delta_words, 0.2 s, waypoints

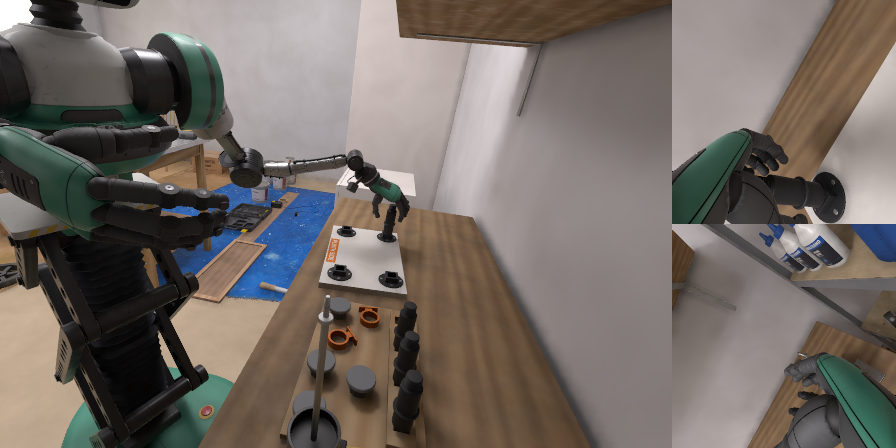R -135 93 303, 72 3 69, 63 39 -67, 96, tips 15 -12 123, 21 106 124, 4 106 125, -13 107 122, -28 104 102. L 212 397 962, 21 93 30, -93 9 35, 60, tips 15 -9 124, 21 -84 125, 3 -84 125, -12 -85 122, -28 -87 109. Base. Camera 503, 4 42 91, 100 -9 0

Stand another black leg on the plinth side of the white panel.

R left 1 tipaway 0 L left 17 up 52 near 69 tipnear 1 cw 5 tipright 2 open 1t500500500i500499500m500500500r500500500l500500501 B500500500
